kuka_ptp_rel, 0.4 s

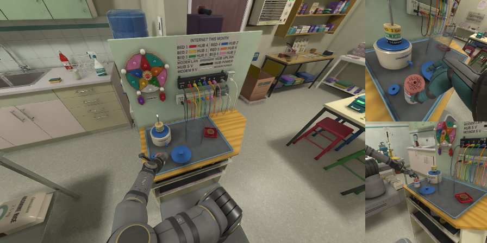R joints -106 57 -65 132 8 15 128, 419 141 103, 50 20 -85, 37 -93 0, 47, tips 12 -1 104, 13 80 105, 6 37 62. Torso joints 570. Base. Head -18 44. Camera 17 134 766, 68 -22 -69, -31 -95 0

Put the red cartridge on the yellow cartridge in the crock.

PTP_REL {A1 4.84, A2 2.97, A3 3.81, A4 -3.92, A5 1.20, A6 -1.03, A7 0.20}
GRIP(40.4)
SET_thumb({thumb_x 0.0, thumb_y 4.0, thumb_z 0.0})
SET_index({index_x -0.1, index_y -5.3, index_z 0.0})
